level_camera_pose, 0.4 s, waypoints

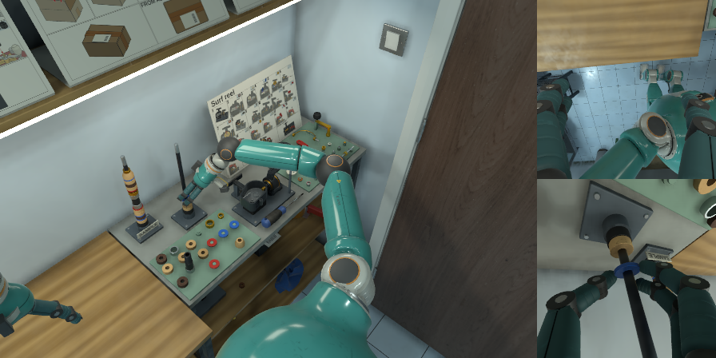R -248 960 907, -62 78 -4, -18 -20 -96, 22, tips 0 -20 145, 12 22 146, -12 17 146. L -376 662 297, 0 100 0, 77 0 64, 126, tips 0 75 145, 12 -74 147, -12 -74 147. Base. Camera 1058, 1 70 72, 100 -1 0
R438740477438578496482480404022t500500500i500500500m500500500 L406666324500600500577500564126t500500500i500500500m500500500 B500500500

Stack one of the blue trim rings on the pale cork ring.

R438747477438578496482481404020m500501500
